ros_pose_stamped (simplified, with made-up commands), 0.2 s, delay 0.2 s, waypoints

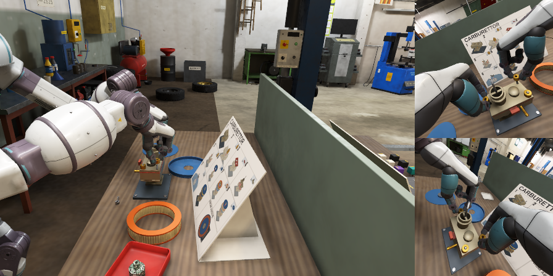R 745 -53 152, -9 15 -98, 75 66 3, 3, tips 21 41 153, 24 74 155, 9 55 78. L 720 71 152, 3 -18 -98, -100 2 -4, 4, tips 22 -40 153, 24 -73 155, 9 -55 78. Base. Camera 867 -919 578, 5 93 -38, 100 -4 3
right_pose: {position: {x: 0.7447, y: -0.0534, z: 0.1522}, orientation: {x: -0.412, y: -0.907, z: -0.050, w: 0.075}}
right_gripper: {position: 0.0032}
right_thumb: {thumb_x: 0.0209, thumb_y: 0.0414, thumb_z: 0.1532}
right_index: {index_x: 0.0239, index_y: 0.0744, index_z: 0.1550}
right_middle: {middle_x: 0.0090, middle_y: 0.0555, middle_z: 0.0785}
left_pose: {position: {x: 0.7199, y: 0.0705, z: 0.1516}, orientation: {x: 0.695, y: -0.713, z: 0.078, w: 0.051}}
left_gripper: {position: 0.0039}
left_thumb: {thumb_x: 0.0220, thumb_y: -0.0401, thumb_z: 0.1533}
left_index: {index_x: 0.0239, index_y: -0.0732, index_z: 0.1553}
left_middle: {middle_x: 0.0088, middle_y: -0.0555, middle_z: 0.0784}
base: {forward: 0.0000, left: 0.0000, turn_left: 0.000}

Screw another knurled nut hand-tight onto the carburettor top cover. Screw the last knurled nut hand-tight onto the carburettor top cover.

right_pose: {position: {x: 0.7440, y: -0.0543, z: 0.1514}, orientation: {x: -0.415, y: -0.905, z: -0.062, w: 0.077}}
right_gripper: {position: 0.0000}
right_thumb: {thumb_x: 0.0221, thumb_y: 0.0497, thumb_z: 0.1511}
right_index: {index_x: 0.0251, index_y: 0.0657, index_z: 0.1526}
right_middle: {middle_x: 0.0090, middle_y: 0.0552, middle_z: 0.0787}
left_pose: {position: {x: 0.7179, y: 0.0700, z: 0.1513}, orientation: {x: 0.694, y: -0.713, z: 0.087, w: 0.048}}
left_gripper: {position: 0.0000}
left_thumb: {thumb_x: 0.0235, thumb_y: -0.0482, thumb_z: 0.1512}
left_index: {index_x: 0.0250, index_y: -0.0646, index_z: 0.1529}
left_middle: {middle_x: 0.0088, middle_y: -0.0550, middle_z: 0.0790}
base: {forward: 0.0001, left: 0.0001, turn_left: 0.000}
